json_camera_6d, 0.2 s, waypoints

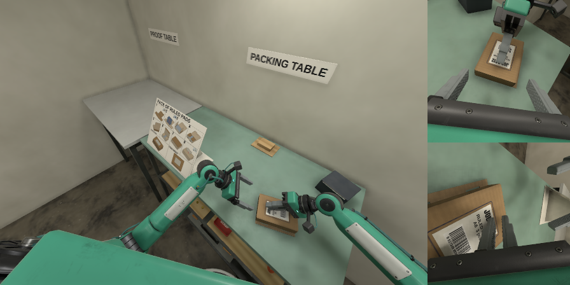R 238 269 640, -72 30 62, -61 -70 -37, 12. L 145 210 614, 80 51 30, -16 68 -72, 100. Base. Camera 1592, 0 -72 -69
{"right": {"position": [0.238, 0.269, 0.640], "rotation": [-0.319, 0.652, -0.688, -0.613, -0.696, -0.374], "gripper": 0.012}, "left": {"position": [0.145, 0.210, 0.614], "rotation": [0.572, -0.531, -0.626, -0.159, 0.677, -0.719], "gripper": 0.100}, "base": [0.000, 0.000, 0.000]}

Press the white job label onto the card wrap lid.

{"right": {"position": [0.238, 0.273, 0.642], "rotation": [-0.327, 0.651, -0.685, -0.614, -0.697, -0.370], "gripper": 0.012}, "left": {"position": [0.146, 0.210, 0.614], "rotation": [0.571, -0.530, -0.626, -0.159, 0.677, -0.719], "gripper": 0.100}, "base": [0.000, 0.001, 0.000]}
